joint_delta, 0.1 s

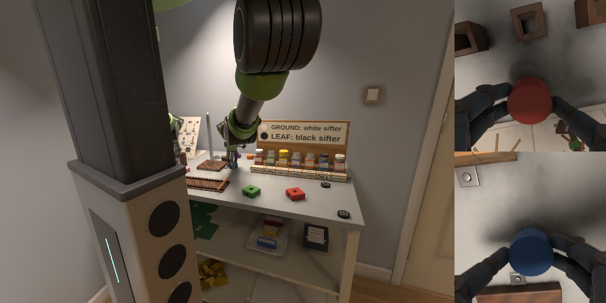R joints -48 47 39 -26 -54 -138, 581 278 42, 0 0 -100, -96 -27 0, 40, tips 0 -29 146, 12 28 147, -12 28 147. L joints 45 40 53 -29 -64 -131, 520 731 43, 0 0 -100, 4 100 0, 40, tips 0 29 145, 12 -28 147, -12 -27 147. Torso joints 629. Base. Camera -277 -403 478, 73 61 -31, 63 -78 -6

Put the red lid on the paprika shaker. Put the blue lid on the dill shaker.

R501495533509474484485t500505499i500495499m500496499 L500501521505479488485t500494499i500505499m500505499 B500500500
